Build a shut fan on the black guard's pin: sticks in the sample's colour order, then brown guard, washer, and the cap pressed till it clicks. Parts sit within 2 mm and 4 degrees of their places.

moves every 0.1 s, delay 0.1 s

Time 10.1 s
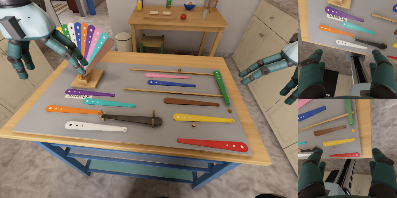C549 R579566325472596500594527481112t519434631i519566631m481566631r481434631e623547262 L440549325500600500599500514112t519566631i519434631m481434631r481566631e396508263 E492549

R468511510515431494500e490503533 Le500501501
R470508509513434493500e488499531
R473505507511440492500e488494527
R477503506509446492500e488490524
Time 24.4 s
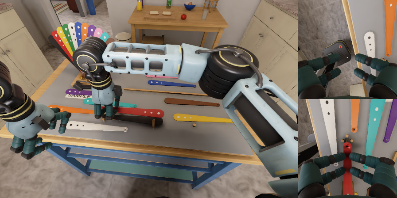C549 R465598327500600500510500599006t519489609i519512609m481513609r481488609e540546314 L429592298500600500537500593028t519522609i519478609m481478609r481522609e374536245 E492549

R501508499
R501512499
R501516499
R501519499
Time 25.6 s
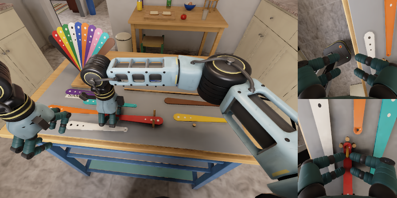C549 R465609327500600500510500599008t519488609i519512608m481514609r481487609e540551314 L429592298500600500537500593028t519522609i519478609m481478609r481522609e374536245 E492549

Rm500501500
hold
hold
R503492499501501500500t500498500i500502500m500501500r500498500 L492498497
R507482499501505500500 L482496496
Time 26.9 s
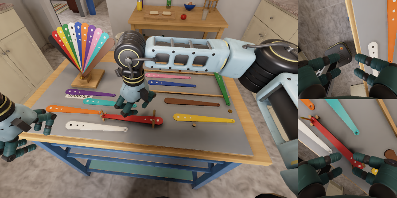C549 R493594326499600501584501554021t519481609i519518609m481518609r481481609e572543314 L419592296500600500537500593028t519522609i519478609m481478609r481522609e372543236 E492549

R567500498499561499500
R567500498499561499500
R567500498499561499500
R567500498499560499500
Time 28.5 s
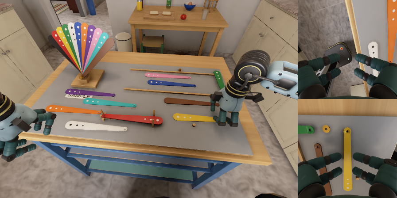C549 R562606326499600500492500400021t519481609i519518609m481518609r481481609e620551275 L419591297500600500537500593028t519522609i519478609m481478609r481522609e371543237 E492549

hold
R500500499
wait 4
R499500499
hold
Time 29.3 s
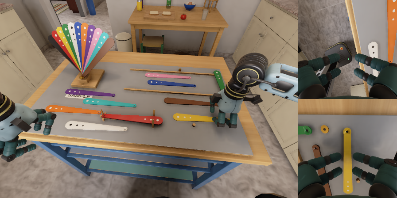C549 R562607326500600500492500400021t519481609i519518609m481518609r481481609e620551275 L419591297500600500537500593028t519522609i519478609m481478609r481522609e371543237 E492549

hold
hold
R499501499
R499504498
R498509498
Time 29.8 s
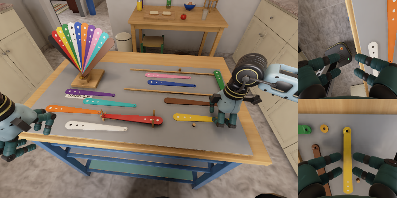C549 R562607326500600500492500400021t519481609i519518609m481518609r481481609e619551275 L419591297500600500537500593028t519522609i519478609m481478609r481522609e371543237 E492549

R499513498
R499513499
R500510499t500505500i500495500m500495500r500505500e500499502
Re500498502
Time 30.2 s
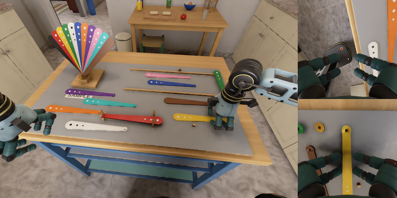C549 R561612325500600500492500400019t519482609i519518609m481518609r481482609e619552276 L419592297500600500537500593028t519522609i519478609m481478609r481522609e371543237 E492549

Rt500505500r500505500
Rt500505500i500495500m500495500
Rt500501500i500495500m500501500r500499500
Rt500499500m500501500
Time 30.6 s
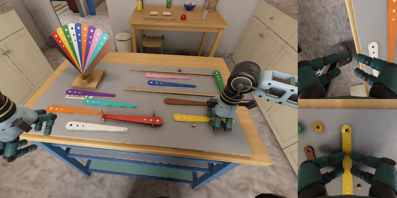C549 R561613326500600500492500400009t519487609i519512609m481514609r481486609e619552276 L419592297500600500537500593028t519522609i519478609m481478609r481522609e371543237 E492549

Rt500501500i500499500m500499500r500501500
Rt500503499i500498498m500496498r500504498
Rt500505498i500496497m500494497r500507497 L500500500
Rt500505497i500494496m500493496r500507496
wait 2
R500494499
R499485499500498500500
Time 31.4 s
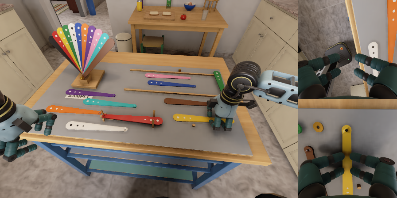C549 R561613325500600500492500400009t519487609i519512609m481514609r481486609e619552276 L419592297500600500537500593028t519522609i519478609m481478609r481522609e371543237 E492549

R491469500500491500500
R481458500500481500500
R466456500500467500500
R455462499500455499500e479483536
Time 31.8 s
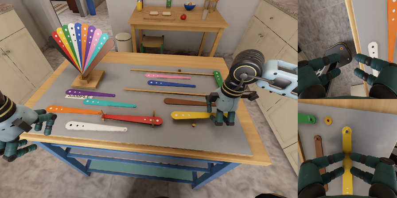C549 R556601326500600500511500401009t519487609i519512609m481514609r481486609e617549280 L419592297500600500537500593028t519522609i519478609m481478609r481522609e371543237 E492549

R447475499500447500500
R444487499500444500500
R443496499499443500500
R443499499499443500500
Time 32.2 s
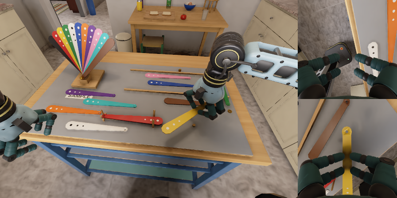C549 R538594326501600500568500427009t519487609i519512609m481514609r481486609e607545294 L419592297500600500537500593028t519522609i519478609m481478609r481522609e372543237 E492549

R443500499500443501500e456494537
R443500500500443501500
R443500499500443501500
R443500499500443501500
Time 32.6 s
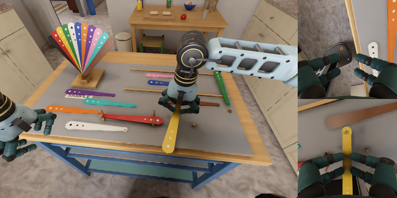C549 R521594326501600500597499477009t519487609i519512609m481514609r481486609e596543304 L419592297500600500537500593028t519522609i519478609m481478609r481522609e372543237 E492549

R443500499500443501500
R444501500500443501500
R444500500500443502500
R444500500500443502500
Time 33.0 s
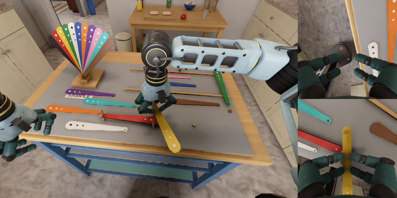C549 R499594326501600500586499550009t519487609i519512609m481514609r481486609e574543314 L419592297500600500537500593028t519522609i519478609m481478609r481522609e372543237 E492549

R444500500500443501500e445501509
R444501499500444501500e444501505
R449502499500449501500e451500501
R456504499500456502500
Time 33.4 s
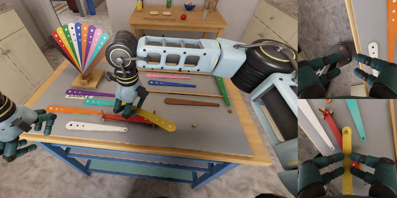C549 R480594326501600499538500593009t519487609i519512609m481514609r481486609e555543316 L419592296500600500537500593028t519522609i519478609m481478609r481522609e372543237 E492549

R471506500501470502500
R485509500501483501500
R495509500501493501500
R499508500t500504498i500493495m500493495r500506497
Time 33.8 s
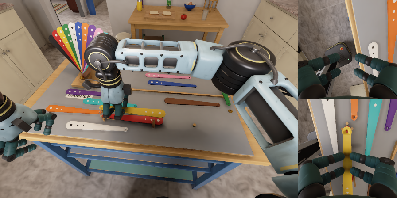C549 R472596326501600500512500599009t519487609i519512609m481514609r481486609e548544315 L419592297500600500537500593028t519522609i519478609m481478609r481522609e372543237 E492549

hold
hold
hold
L501499499
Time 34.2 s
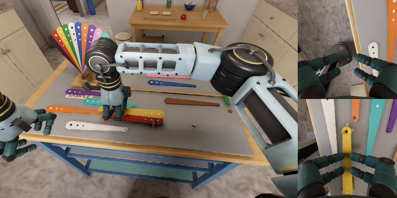C549 R472598326500600500511500599008t519487609i519512609m481513609r481485609e548545316 L419592297500600500537500593028t519522609i519478609m481478609r481522609e372543237 E492549

hold
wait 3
R503499499
hold
hold
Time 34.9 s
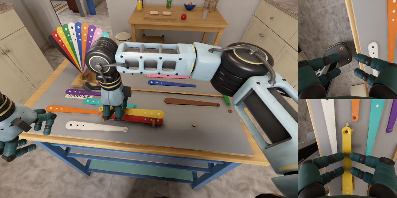C549 R472598326500600500511500599008t519487609i519512609m481513609r481485610e548545316 L419592297500600500537500593028t519522609i519478609m481478609r481522609e372543237 E492549

hold
hold
R500500500i500494496m500494496r500507495
R499500500
R499499500500499500500
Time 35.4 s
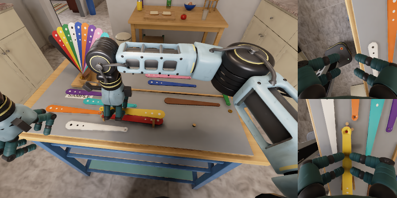C549 R472598326500600500511500599008t519487609i519512609m481513609r481485609e548545316 L419592297500600500537500593028t519522609i519478609m481478609r481522609e372543237 E492549

R499499500
hold
hold
hold
hold
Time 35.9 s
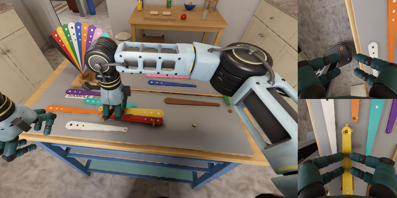C549 R471598326500600500510500600008t519487609i519512609m481513609r481485609e547545315 L419592297500600500537500593028t519522609i519478609m481478609r481522609e372543237 E492549

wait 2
R501500499
R501502499
R502505499
R502507499
R502511499
R501514500
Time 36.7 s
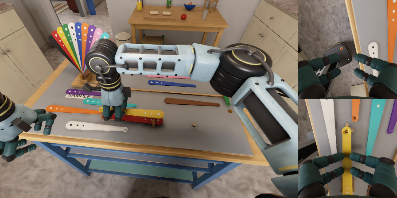C549 R472599326500600500510500600008t519487609i519512609m481513609r481485609e547546316 L419592297500600500537500593028t519522609i519478609m481478609r481522609e372543237 E492549

R501518500
R501519499
R501517499
R501512499t500503498i500495497m500496498r500506496
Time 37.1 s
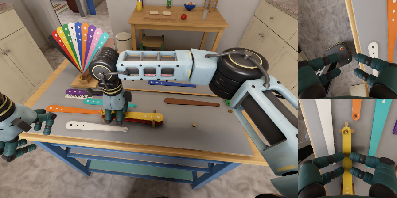C549 R472605326500600500510500600008t519487609i519512609m481513609r481485609e547548316 L419592297500600500537500593028t519522609i519478609m481478609r481522609e372543237 E492549

R501507499t500501499i500498499m500498499r500502499
Rt500499500i500501500m500501500r500499500
R501501499t500496500i500503500m500503500r500496500
Rt500494500i500506500m500506500r500494500
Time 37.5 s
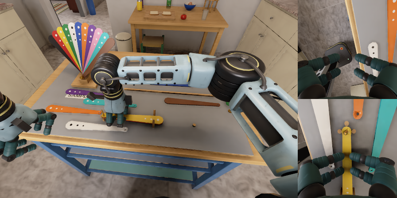C549 R472608326500600500510500600009t519487609i519512609m481513609r481485609e547550316 L419592297500600500537500593028t519522609i519478609m481478609r481522609e372543237 E492549

Ri500506500m500504500r500497500
Rm500503500
hold
hold
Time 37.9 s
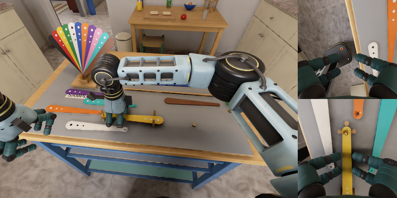C549 R472608326500600500510500600021t519481609i519518609m481518609r481481609e547550316 L419592297500600500537500593028t519522609i519478609m481478609r481522609e372543237 E492549

R504492499500503500500
R508482499500507500500
R522469499500520500500
R536461499500534500500
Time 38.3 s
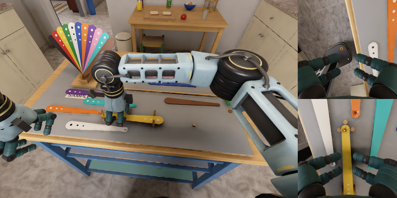C549 R474604326500600500518500598021t519481609i519518609m481519609r481481609e550548316 L419592296500600500537500593028t519522609i519478609m481478609r481522609e372543237 E492549

R549465499500547500500
R557475499500554500500
R561487498500558500500
R562494498500559499500
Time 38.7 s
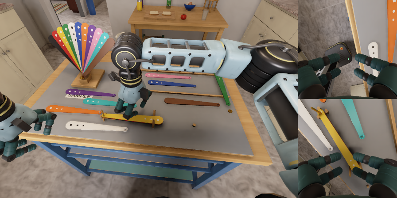C549 R489594326499600501563500578021t519481609i519518609m481519609r481481609e562544316 L419592297500600500537500593028t519522609i519478609m481478609r481522609e372543237 E492549

R562498498499560499500
R562499498499560499500
R562499499499560500500
R562499499499560499500e553499472
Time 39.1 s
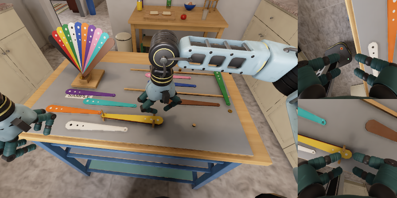C549 R509593326500600500598500519021t519481609i519518609m481519609r481481609e582543311 L419592297500600500537500593028t519522609i519478609m481478609r481522609e372543237 E492549

R562499498499560499500e551500468
R562499498499559499500e547501465
R562499498500559499500e546504461
R562499499500560499500e540505460
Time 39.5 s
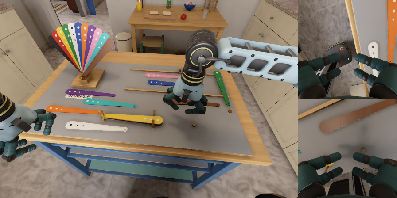C549 R532593326499600500583501444021t519481609i519518609m481519609r481481609e604544297 L419592297500600500537500593028t519522609i519478609m481478609r481522609e372543237 E492549

R562499498500560499500e537505457
R562500498499560499500
R561500498499559499500
R561500499499560500500
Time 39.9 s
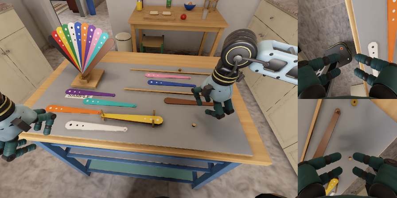C549 R550593326500600500536500407021t519481609i519518609m481519609r481481609e613545286 L419592297500600500537500593028t519522609i519478609m481478609r481522609e371543237 E492549

R562499499500560499500
R562499498500560499500
R562499498500560499500
R561500498500560499500
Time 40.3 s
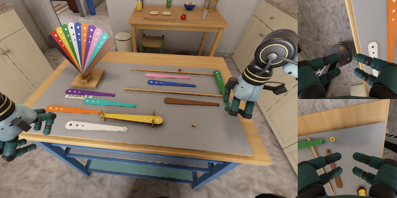C549 R573593326499600500459500409021t519481609i519518609m481519609r481481609e622550268 L419592297500600500537500593028t519522609i519478609m481478609r481522609e371543237 E492549

R561499498500560499500
R562499499499559499500
R562499498499559499500
R562500498500560499500
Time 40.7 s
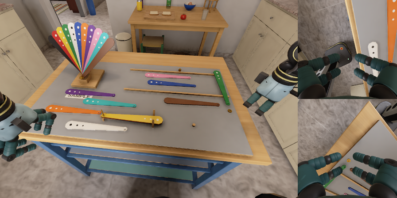C549 R591592326499600500414499449021t519481609i519518609m481519609r481481609e624551259 L419592297500600500537500593028t519522609i519478609m481478609r481522609e371543237 E492549

R561499498500560499500e502506482 Le500499501
R559499498500557499500
R549499499500547499500
R536500499500535499500
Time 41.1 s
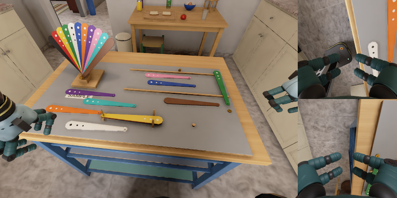C549 R613592326499600500402499520021t519481609i519518609m481519609r481481609e625553252 L419592297500600500537500593028t519522609i519478609m481478609r481522609e371543237 E492549

R521500499500521499500
hold
hold
hold
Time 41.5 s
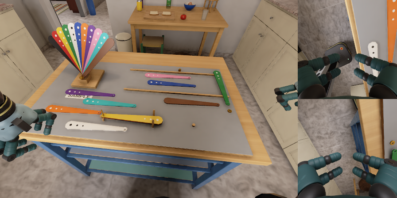C549 R619593326500600500408500538021t519481609i519518609m481519609r481481609e625553251 L419592297500600500537500593028t519522609i519478609m481478609r481522609e371543237 E492549

hold
hold
hold
R499499499
R498499499
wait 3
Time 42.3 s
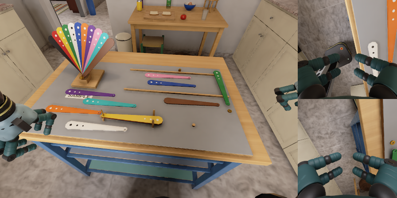C549 R619593326500600500407500538021t519481609i519518609m481519609r481481609e625553251 L419592297500600500537500593028t519522609i519478609m481478609r481522609e371543237 E492549

B500500501
B501500510
B503501527
B506501545
B508502557
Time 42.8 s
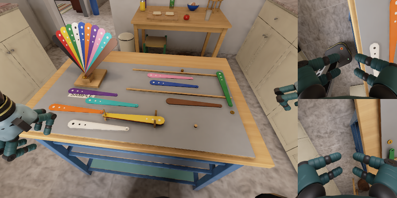C549 R618593326500600500407500538021t519481609i519518609m481519609r481481609e624553251 L419592297500600500537500593028t519522609i519478609m481478609r481522609e371543238 E492549

B509502563
B508502563
B507501556
B505501542
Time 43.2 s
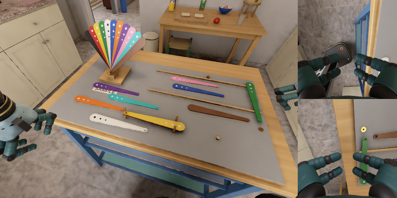C549 R618593326500600500407500538021t519481609i519518609m481519609r481481609e625553251 L419592297500600500537500593028t519522609i519478609m481478609r481522609e371543237 E492549

B503501524
hold
hold
hold
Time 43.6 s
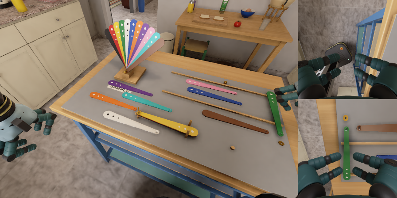C549 R619592325500600500407500538021t519481609i519518609m481519609r481481609e625553251 L419592297500600500537500593028t519522609i519478609m481478609r481522609e371543237 E492549

hold
hold
hold
hold
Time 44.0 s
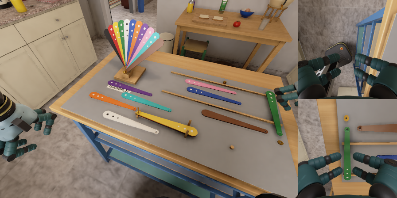C549 R618593326500600500407500538021t519481609i519518609m481519609r481481609e625553251 L419592297500600500537500593028t519522609i519478609m481478609r481522609e371543237 E492549

hold
E492499
E471498
E446496
E434496
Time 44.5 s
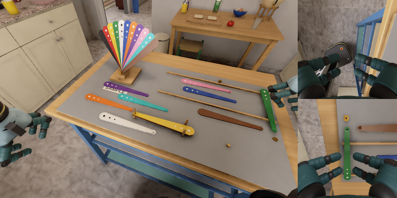C549 R613593333500600500405500532021t519481609i519518609m481519609r481481609e624553258 L416592292500600500531500595028t519522609i519478609m481478609r481522609e371543230 E489548

E444496
hold
hold
hold
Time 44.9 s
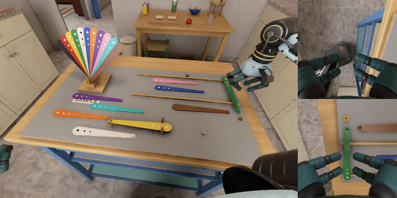C548 R589593355500600500401500511021t519481609i519518609m481519609r481481609e616554285 L405592272500600500509500600028t519522609i519478609m481478609r481522609e376543201 E476548

hold
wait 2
R500501499
R501508498
R501517498
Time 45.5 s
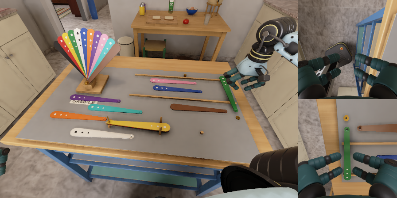C548 R588594356500600500401500510021t519481609i519518609m481519609r481481609e615554286 L405592271500600500509500600028t519522609i519478609m481478609r481522609e376543201 E476548

R501526498
R501530498
R500526499
R500518499
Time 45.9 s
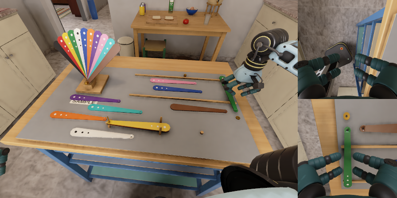C548 R588603355500600500401500510021t519481609i519518609m481519609r481481609e616554284 L405592271500600500509500600028t519522609i519478609m481478609r481522609e376543201 E476548

R500509499
hold
hold
R500500499
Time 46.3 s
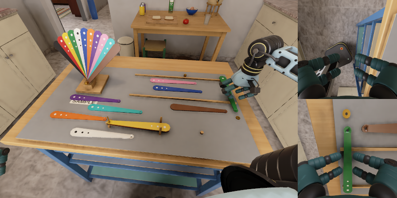C548 R588605356500600500401500510021t519481609i519518609m481519609r481481609e616554284 L405592271500600500509500600028t519522609i519478609m481478609r481522609e376543201 E476548

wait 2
R500502499
R499504499500501500500
R499509499
R499513499
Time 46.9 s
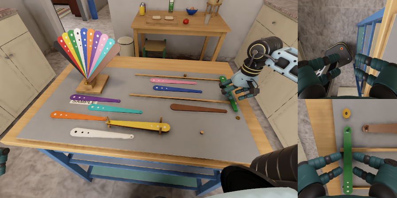C548 R588607356500600500401500511021t519481609i519518609m481519609r481481609e616554284 L405592271500600500509500600028t519522609i519478609m481478609r481522609e376543201 E476548

R500513499
R500510499t500505499i500495500m500495500r500505499
hold
Rt500505500m500495500r500505500
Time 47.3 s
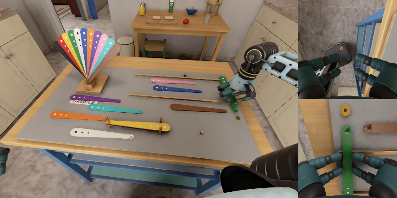C548 R588611356500600500401500511015t519484609i519515609m481516609r481484609e616554284 L405592271500600500509500600028t519522609i519478609m481478609r481522609e376543201 E476548

Rt500505500i500495500m500501500r500501500
Rt500505500i500495500m500501500r500499500
Rt500499500i500498500r500499500
R500501499t500501499i500498499m500497499r500503499
Rt500503498i500496497m500494497r500506497
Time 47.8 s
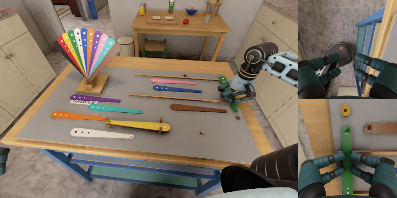C548 R588611356500600500401500511009t519487609i519512609m481515609r481485609e616554284 L405592271500600500509500600028t519522609i519478609m481478609r481522609e376543201 E476548

Ri500495496m500493496r500507496
Rt500504498i500494496m500494497
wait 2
R500493499500499500500
R497484498500496500500
R488468496500486500500
R477457492500473500500
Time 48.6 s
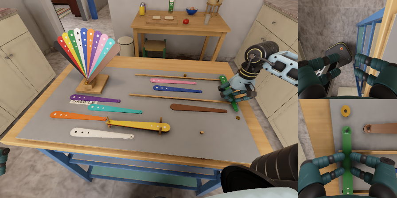C548 R588609355500600500400500510009t519487609i519512609m481514609r481486609e616554284 L405592271500600500509500600028t519522609i519478609m481478609r481522609e376543201 E476548

R466459489500459500500
R458469486500449500500
R454483485500443500500
R452492485500441500500
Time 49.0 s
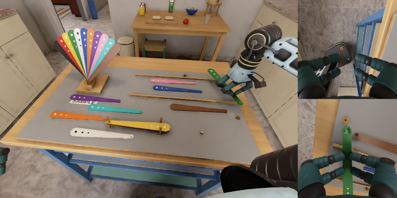C548 R576595352500600500408500461009t519487609i519512609m481514609r481486609e615552288 L405592271500600500509500600028t519522609i519478609m481478609r481522609e376543201 E476548

R452498485499441500500
R451499485499441500500
R451500484499441501500
R452500484500441501500
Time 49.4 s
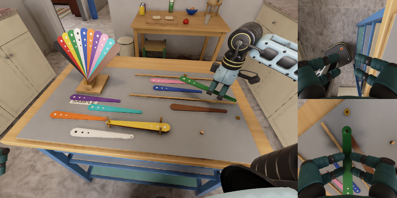C548 R560594347501600500454500411009t519487609i519512609m481514609r481486609e612551294 L405592271500600500509500600028t519522609i519478609m481478609r481522609e376543201 E476548

R452500485500442501500
R453499485500442501500
R452499485500441501500e481492529 Le501500500
R452499484500441501500
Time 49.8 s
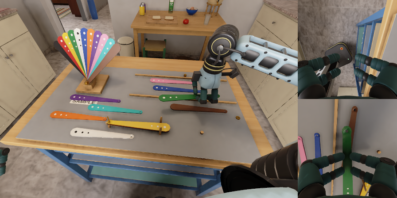C548 R543594342501600500522500402009t519487609i519512609m481514609r481486609e606550303 L405592271500600500509500600028t519522609i519478609m481478609r481522609e376543201 E476548

R452499485500441500500
R453500485500442500500
R452500485500442501500
R452500485499442501500
